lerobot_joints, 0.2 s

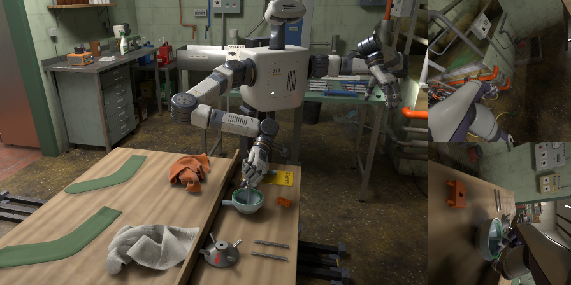R joints 69 58 -92 119 -160 101 -117, 506 -366 63, -6 -63 -78, 98 -20 8, 6, tips 14 31 124, 16 61 125, 6 44 69, -10 41 61, -22 40 55. L joints 89 58 -62 129 72 -98 65, 467 209 286, 0 0 -100, -100 0 0, 96, tips 15 12 123, 21 -106 124, 4 -106 125, -13 -107 122, -28 -104 102. Torso joints 654. Base. Camera 1374 -791 662, -86 31 -41, 35 94 -2
{"right_j1.pos": 69.3, "right_j2.pos": 58.1, "right_j3.pos": -91.8, "right_j4.pos": 118.9, "right_j5.pos": -160.1, "right_j6.pos": 100.9, "right_j7.pos": -117.3, "right_grip.pos": 6, "right_thumb_x.pos": 14.2, "right_thumb_y.pos": 31.4, "right_thumb_z.pos": 124.3, "right_index_x.pos": 16.0, "right_index_y.pos": 60.9, "right_index_z.pos": 125.0, "right_middle_x.pos": 6.3, "right_middle_y.pos": 43.7, "right_middle_z.pos": 68.8, "right_ring_x.pos": -10.2, "right_ring_y.pos": 40.5, "right_ring_z.pos": 60.8, "right_little_x.pos": -21.8, "right_little_y.pos": 40.2, "right_little_z.pos": 55.4, "left_j1.pos": 89.1, "left_j2.pos": 58.3, "left_j3.pos": -62.2, "left_j4.pos": 129.5, "left_j5.pos": 71.8, "left_j6.pos": -97.6, "left_j7.pos": 65.2, "left_grip.pos": 100, "left_thumb_x.pos": 15.1, "left_thumb_y.pos": 12.0, "left_thumb_z.pos": 123.1, "left_index_x.pos": 21.1, "left_index_y.pos": -105.7, "left_index_z.pos": 124.2, "left_middle_x.pos": 4.0, "left_middle_y.pos": -106.2, "left_middle_z.pos": 125.3, "left_ring_x.pos": -12.5, "left_ring_y.pos": -106.9, "left_ring_z.pos": 121.5, "left_little_x.pos": -28.1, "left_little_y.pos": -104.4, "left_little_z.pos": 102.2, "t1.pos": 654.5, "forward.pos": 0.0, "left.pos": 0.0, "turn_left.pos": 0.0}

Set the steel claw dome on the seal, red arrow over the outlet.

{"right_j1.pos": 69.3, "right_j2.pos": 58.1, "right_j3.pos": -91.8, "right_j4.pos": 118.9, "right_j5.pos": -160.1, "right_j6.pos": 100.9, "right_j7.pos": -117.3, "right_grip.pos": 6, "right_thumb_x.pos": 14.9, "right_thumb_y.pos": 32.7, "right_thumb_z.pos": 124.3, "right_index_x.pos": 15.7, "right_index_y.pos": 62.1, "right_index_z.pos": 125.0, "right_middle_x.pos": 6.3, "right_middle_y.pos": 44.3, "right_middle_z.pos": 71.6, "right_ring_x.pos": -10.2, "right_ring_y.pos": 39.2, "right_ring_z.pos": 63.1, "right_little_x.pos": -21.5, "right_little_y.pos": 40.0, "right_little_z.pos": 57.0, "left_j1.pos": 89.1, "left_j2.pos": 58.3, "left_j3.pos": -62.2, "left_j4.pos": 129.5, "left_j5.pos": 71.8, "left_j6.pos": -97.6, "left_j7.pos": 65.2, "left_grip.pos": 100, "left_thumb_x.pos": 15.1, "left_thumb_y.pos": 12.0, "left_thumb_z.pos": 123.1, "left_index_x.pos": 21.1, "left_index_y.pos": -105.7, "left_index_z.pos": 124.2, "left_middle_x.pos": 4.0, "left_middle_y.pos": -106.2, "left_middle_z.pos": 125.3, "left_ring_x.pos": -12.5, "left_ring_y.pos": -106.9, "left_ring_z.pos": 121.5, "left_little_x.pos": -28.1, "left_little_y.pos": -104.4, "left_little_z.pos": 102.2, "t1.pos": 654.5, "forward.pos": 0.0, "left.pos": -0.1, "turn_left.pos": 0.0}
